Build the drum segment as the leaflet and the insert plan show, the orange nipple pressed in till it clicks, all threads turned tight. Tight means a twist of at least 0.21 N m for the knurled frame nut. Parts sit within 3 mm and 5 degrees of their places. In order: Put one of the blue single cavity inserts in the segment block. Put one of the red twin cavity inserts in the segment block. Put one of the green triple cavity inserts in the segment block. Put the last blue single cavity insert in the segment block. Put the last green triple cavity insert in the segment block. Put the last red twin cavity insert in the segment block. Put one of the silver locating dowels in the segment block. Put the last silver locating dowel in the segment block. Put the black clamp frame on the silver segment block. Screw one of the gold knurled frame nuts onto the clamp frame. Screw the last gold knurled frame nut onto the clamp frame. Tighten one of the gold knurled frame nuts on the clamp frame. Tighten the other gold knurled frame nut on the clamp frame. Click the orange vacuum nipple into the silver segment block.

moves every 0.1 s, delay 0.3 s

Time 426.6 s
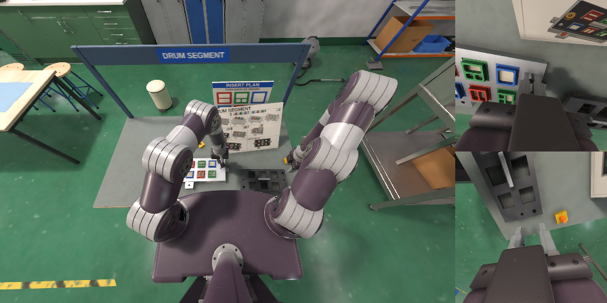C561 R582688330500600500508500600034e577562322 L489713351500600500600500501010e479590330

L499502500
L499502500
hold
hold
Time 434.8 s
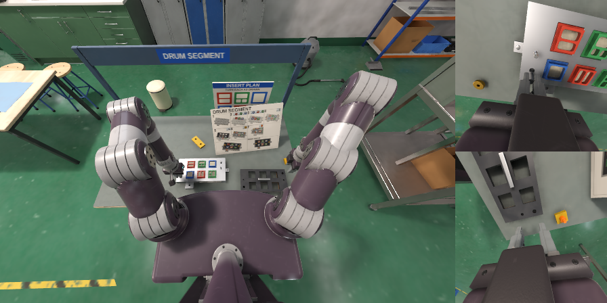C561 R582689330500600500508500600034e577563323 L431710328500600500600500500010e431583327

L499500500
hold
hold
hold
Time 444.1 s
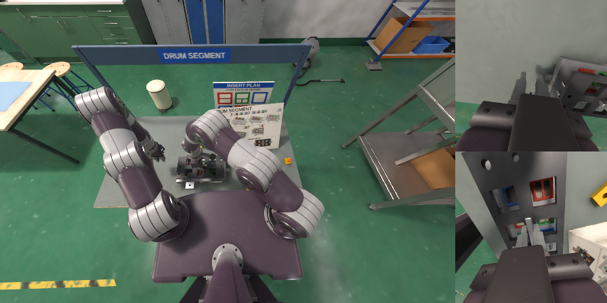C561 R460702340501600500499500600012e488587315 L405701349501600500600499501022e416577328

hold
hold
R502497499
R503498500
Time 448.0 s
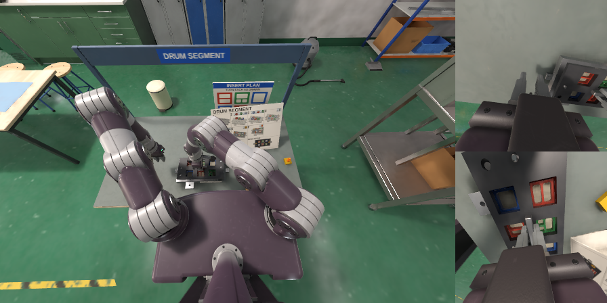C561 R461709342500600500499500600012e487593317 L405700349501600500600499501022e415577329

R501499495
R502500496
R504500497
R504500499
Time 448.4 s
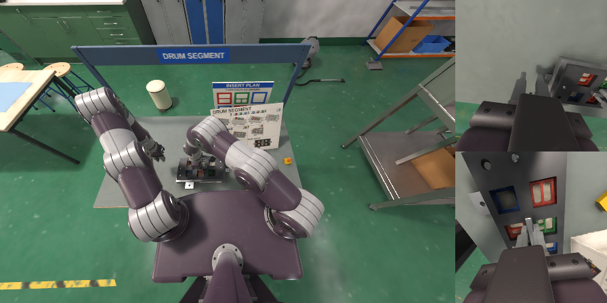C561 R460709341501600501499499600012e487593316 L405701349501600500600499501022e415577328

R505500500
R504500501
R503500502
R501500503
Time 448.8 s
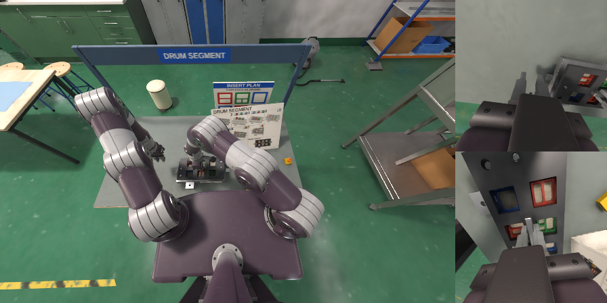C561 R462709341500600500499500600012e488593317 L405701349501600500600499501022e416577328

R499500502
R498500502
R497500501
R496500500
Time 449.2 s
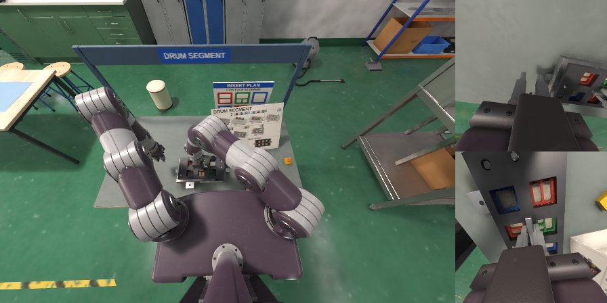C561 R462709342501600500499500600012e488593318 L405700350501600500600499501022e416577329

R496499498
R499499498
R501498499
R502498499
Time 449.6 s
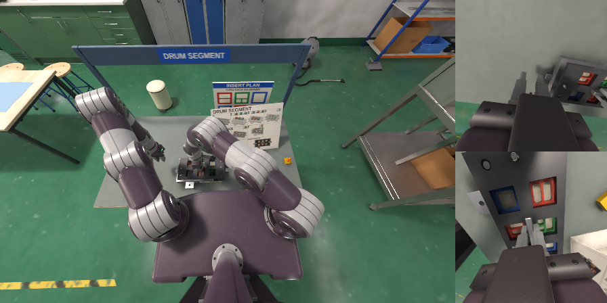C561 R461710342502600500499500600012e487594317 L405700349501600500600499500022e415577328

hold
hold
hold
R501499499
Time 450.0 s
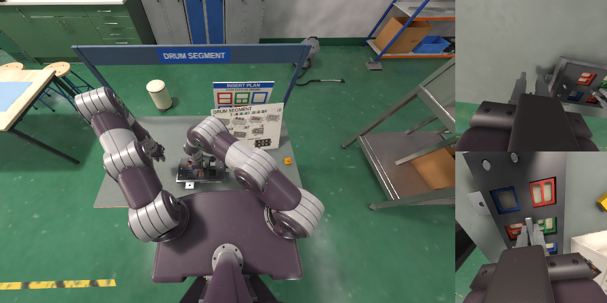C561 R461710342501600500499500600012e488594317 L405700349501600500600499501022e416577328

R501501499
R501501499
R500500499
R500500499
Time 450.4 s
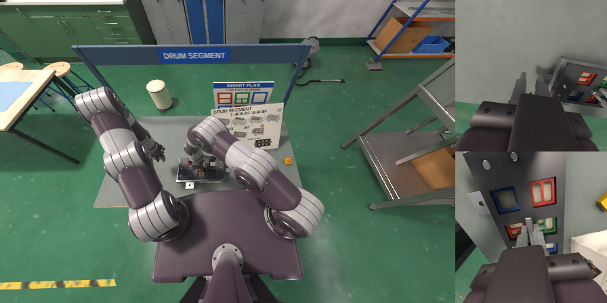C561 R461711341500600500499500600012e488594317 L405700349501600500600499501022e416577328

R501501499
R501502499
hold
R501497499500500500500
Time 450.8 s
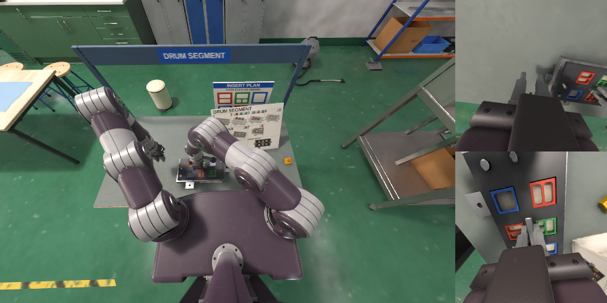C561 R461712342499600500499500600012e487595317 L405700349501600500600499501022e416577328

hold
hold
hold
hold
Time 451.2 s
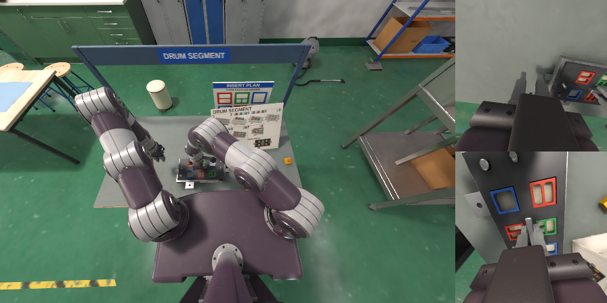C561 R461712342500600500499500600012e487595317 L405701349501600500600499501022e416577328

hold
R501499499500500500510
hold
hold
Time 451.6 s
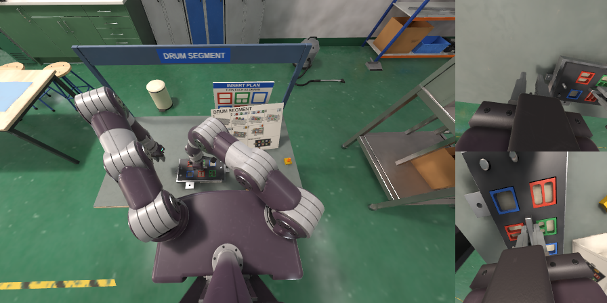C561 R461712342500600500499500600012e488595317 L405700349501600500600499501022e416577328

hold
R502498499
R502491498
R505485498500502500500 L503497498
R516483496500506499500 L509494495
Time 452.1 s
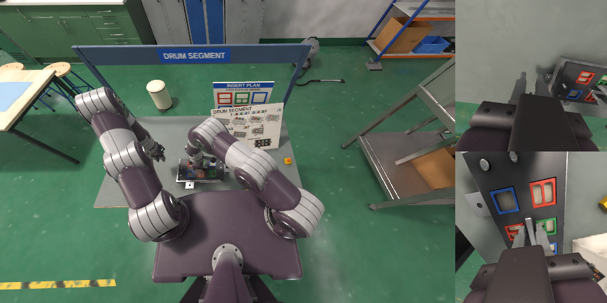C561 R461712342500600500499500600022e488595317 L405701349501600500600499501022e416577328

R529482495500511499500 L519489490
R543479492500517500500 L533483483
R553476490500521500500 L545477478
R558475490500523500500 L552473474
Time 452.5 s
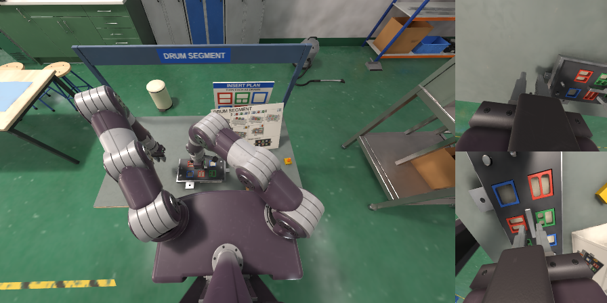C561 R469705340500600500510500599022e491587317 L410698347501600500600499501022e418574328

R559475490500524499500 L553472473
R559475490500524499500 L553472473
R559475489499523499500 L552472473
R559476489499523499500 L551472474
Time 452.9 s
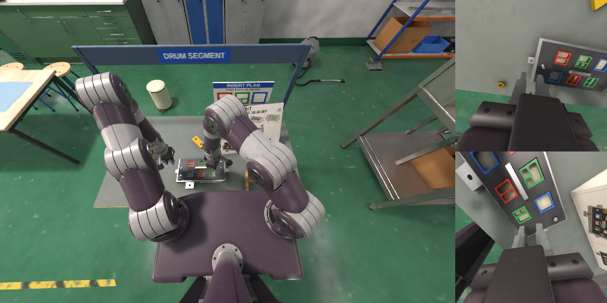C561 R489696336499600501538499593022e502573319 L428689337500600501600500501022e431562325

R559476489499523499500 L546475478
R559475489500524499500 L535480484
R558475489500524499500e526485497 L522487490e515489480
R555476490499522499500 L510493496e505495487
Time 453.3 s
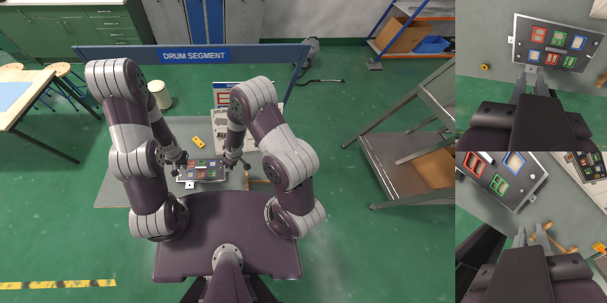C561 R512686332499600500566500575022e518561319 L447678326499600501600501501022e448551319

R549478492499520499500e543481484 Le500498494
R536482496500515499500
R523489497500509500500
R511494498499504500500
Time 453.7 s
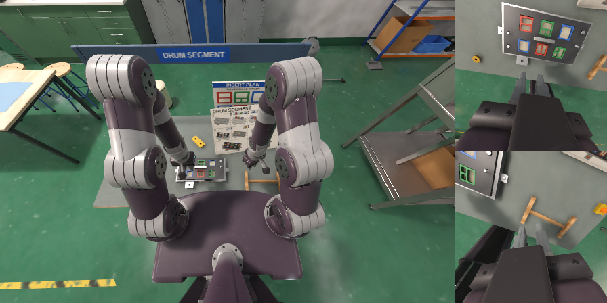C561 R536675327500600501588500548022e536550316 L453674324500600500600500501022e452547314

hold
R500499500
R500499499500500499500
hold
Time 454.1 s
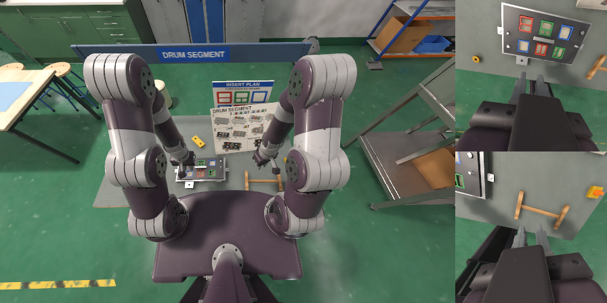C561 R540673327500600500590500544022e541548313 L453674324500600500600500501022e452547314

hold
hold
L500499499 B498499500
B491497500
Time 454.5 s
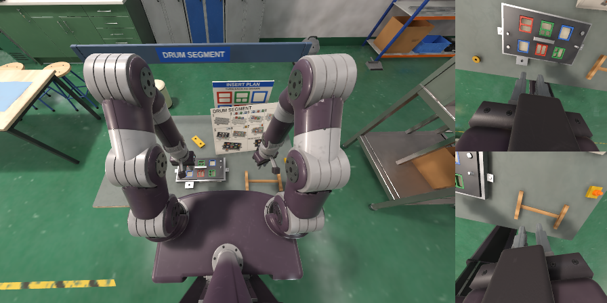C561 R540673327501600500590500544022e541547313 L453674324500600500600500501022e452547314

B479492500
B466487501
B454482501
B446479501
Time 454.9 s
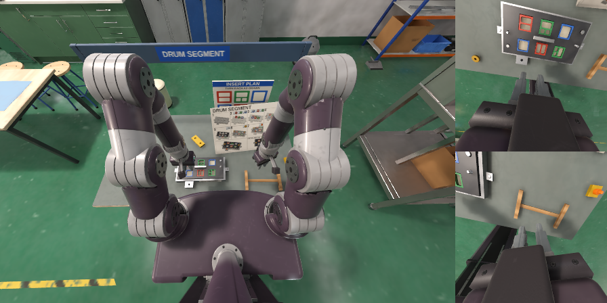C561 R541673325501600499590499544022e542547310 L453674323501600500600499501022e453547311

B442477501
B441477502
B444478502
B450481501
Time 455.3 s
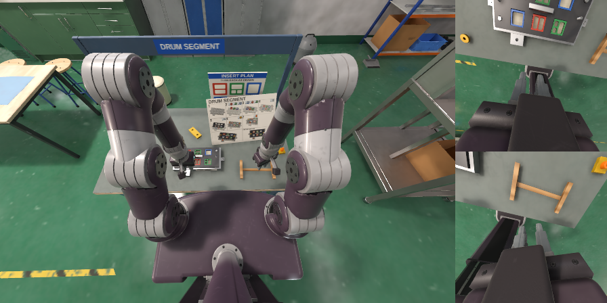C561 R540673327501600500590499544022e539547317 L453673324500600500600500501022e450547317

B459484500
B472489500
B486494501
B495497501
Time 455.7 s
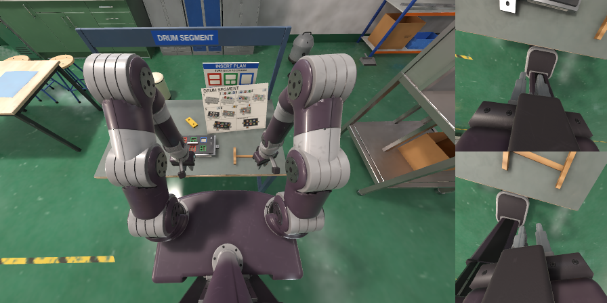C561 R540673327501600500590499544022e540548315 L452673325500600500600500501022e451547315

B499496503
B499492507
B497488510
B495483513
